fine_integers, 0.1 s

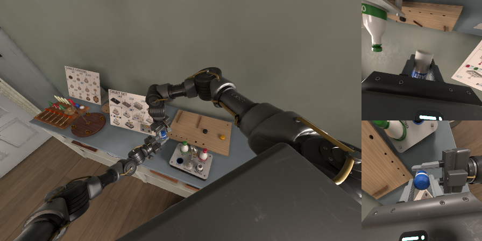R 551 -126 189, 0 0 -100, -42 91 -1, 36. L 555 -137 143, 35 -93 -14, 94 35 0, 34. Base. Camera 119 -35 816, 58 -29 -76, -45 -89 0
55074,-12611,18947,-6722,30651,-81,3636,55509,-13733,14346,10225,14692,-8860,3390,0,0,0

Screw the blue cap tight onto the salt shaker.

55095,-12614,18928,-1708,31344,-88,5036,55534,-13727,14361,10223,14688,-8824,0,-6,0,-5
